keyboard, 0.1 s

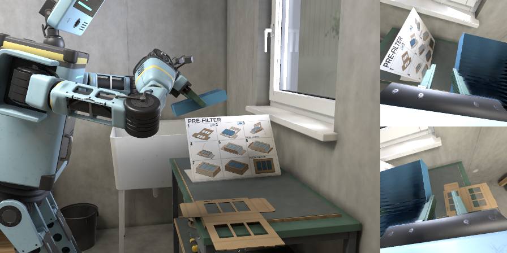R 36 139 1257, 73 67 11, 15 -1 -99, 38. L 5 142 1441, 74 67 12, 16 0 -99, 38. Base. Camera 1294, 0 17 98, 100 1 0

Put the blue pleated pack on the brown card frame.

R> z2 L> z2 B 0 -4 0.0
